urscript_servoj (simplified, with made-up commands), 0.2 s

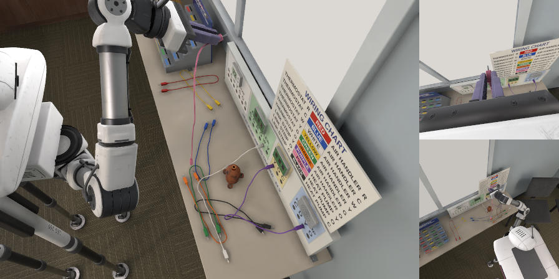R joints 51 123 -33 94 -93 97 44, 680 69 1420, 85 17 -50, 21 -98 1, 11. Torso joints 570. Base. Camera 609 -462 1850, 6 52 -85, 99 -12 0
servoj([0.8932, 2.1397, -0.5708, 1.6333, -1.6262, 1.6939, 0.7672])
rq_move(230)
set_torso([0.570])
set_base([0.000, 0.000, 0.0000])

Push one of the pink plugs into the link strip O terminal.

rq_move(255)
